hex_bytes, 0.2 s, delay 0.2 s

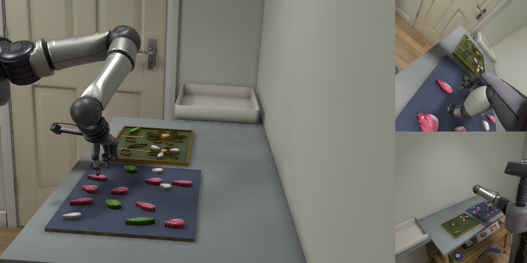R -221 465 1133, 1 100 0, 30 0 95, 23, tips 12 15 104, 13 64 105, 6 37 62, -8 33 55. Base. Camera 520, 2 30 95, 100 -5 0

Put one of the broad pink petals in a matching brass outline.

80179C83A8027E87E6B51800800800800800800800800800800800800800800800
